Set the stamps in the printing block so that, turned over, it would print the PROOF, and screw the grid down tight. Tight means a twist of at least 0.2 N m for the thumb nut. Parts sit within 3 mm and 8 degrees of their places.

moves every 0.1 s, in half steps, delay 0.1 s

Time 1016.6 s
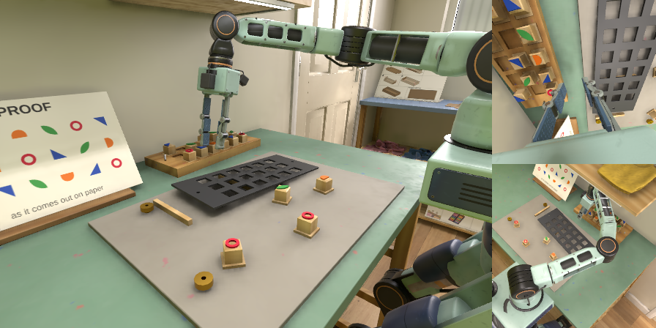C521 R481547432487598484582502443041e578489458

R572500418498490497500e536502514
R571500416498490497500e528498510
R571500416498490497500e524496508
R569500417497490499500e521496505
R569502417497490499500e518498505
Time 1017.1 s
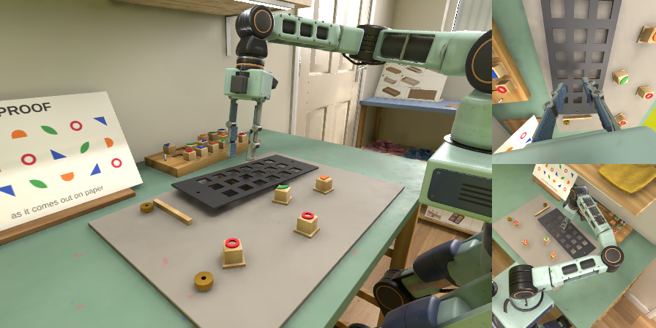C521 R501547409489598483587501450041e587488461

R569504417499492498500e509502503
R564510423498492497500
R551516439
R537518458
R520514477e497510499
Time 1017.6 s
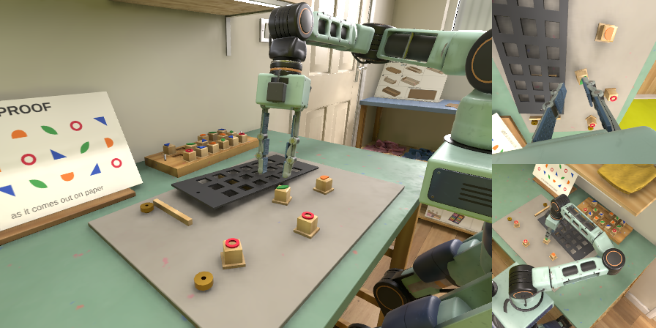C521 R517550389490598482590501456041e589488462

R508510490
hold
hold
R500500500
hold
R500508500
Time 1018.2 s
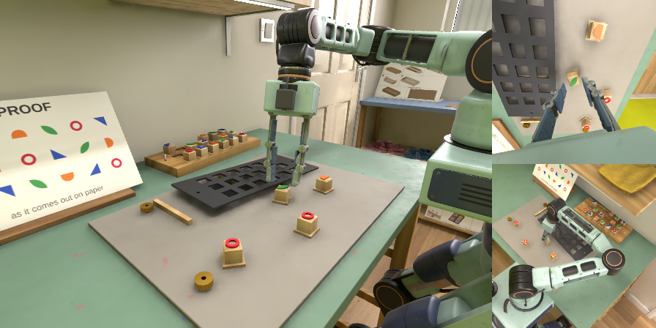C521 R519552387491598481590500456041e588489462

R500522500
R500530500
R500532500
R500526500
hold
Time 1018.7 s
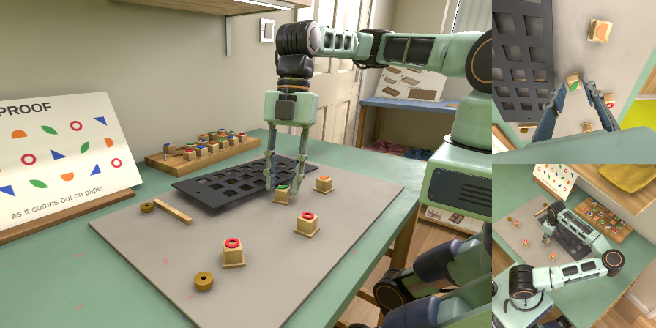C521 R519559387491598481590500456041e588492462

R500502500501500502473
Re500506500
hold
hold
hold
